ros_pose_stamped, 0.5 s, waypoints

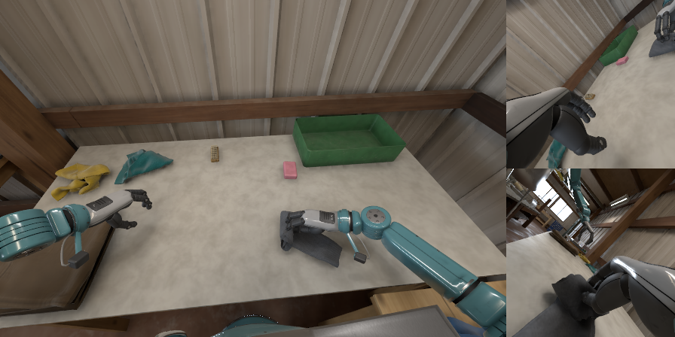R 373 -172 55, 21 52 -83, 31 77 56, 2, tips 17 43 122, 21 60 126, 3 58 126. L 435 264 143, 21 -15 -97, -79 56 -26, 41, tips 15 -19 125, 21 -74 125, 4 -74 125. Base. Head -8 48. Camera 123 -11 633, 66 -9 -74, -14 -99 0
right_pose: {position: {x: 0.3731, y: -0.1716, z: 0.0554}, orientation: {x: 0.183, y: 0.939, z: 0.286, w: 0.057}}
right_gripper: {position: 0.0017}
right_thumb: {thumb_x: 0.0166, thumb_y: 0.0426, thumb_z: 0.1221}
right_index: {index_x: 0.0207, index_y: 0.0602, index_z: 0.1263}
right_middle: {middle_x: 0.0026, middle_y: 0.0584, middle_z: 0.1265}
left_pose: {position: {x: 0.4349, y: 0.2643, z: 0.1426}, orientation: {x: -0.454, y: 0.881, z: -0.115, w: 0.060}}
left_gripper: {position: 0.0406}
left_thumb: {thumb_x: 0.0150, thumb_y: -0.0188, thumb_z: 0.1247}
left_index: {index_x: 0.0213, index_y: -0.0744, index_z: 0.1252}
left_middle: {middle_x: 0.0041, middle_y: -0.0742, middle_z: 0.1253}
base: {forward: 0.0000, left: 0.0000, turn_left: 0.000}
head: {pan: -0.140, tilt: 0.837}

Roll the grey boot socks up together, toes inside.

right_pose: {position: {x: 0.3641, y: -0.1925, z: 0.0394}, orientation: {x: 0.221, y: 0.910, z: 0.340, w: 0.083}}
right_gripper: {position: 0.0000}
right_thumb: {thumb_x: 0.0197, thumb_y: 0.0715, thumb_z: 0.1065}
right_index: {index_x: 0.0195, index_y: 0.0340, index_z: 0.1134}
right_middle: {middle_x: 0.0045, middle_y: 0.0437, middle_z: 0.1188}
left_pose: {position: {x: 0.4347, y: 0.2637, z: 0.1426}, orientation: {x: -0.454, y: 0.881, z: -0.115, w: 0.060}}
left_gripper: {position: 0.0403}
left_thumb: {thumb_x: 0.0148, thumb_y: -0.0185, thumb_z: 0.1247}
left_index: {index_x: 0.0215, index_y: -0.0746, index_z: 0.1253}
left_middle: {middle_x: 0.0040, middle_y: -0.0746, middle_z: 0.1253}
head: {pan: -0.142, tilt: 0.837}
